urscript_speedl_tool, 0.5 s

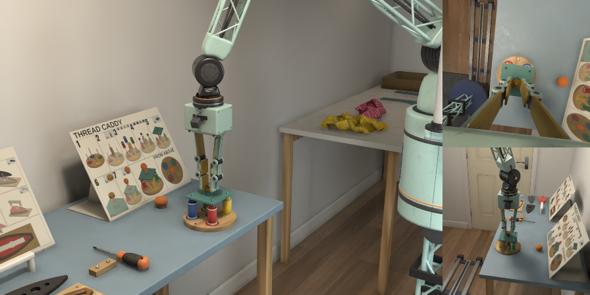R -41 586 1563, 0 100 0, -81 0 58, 26. Base. Camera 713, 0 29 96, 100 1 0

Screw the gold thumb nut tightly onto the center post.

speedl(in_tool([0.000, 0.000, 0.000, 0.00, 0.00, 1.02]), a=5)
rq_move(231)
set_base([0.000, 0.000, 0.000])
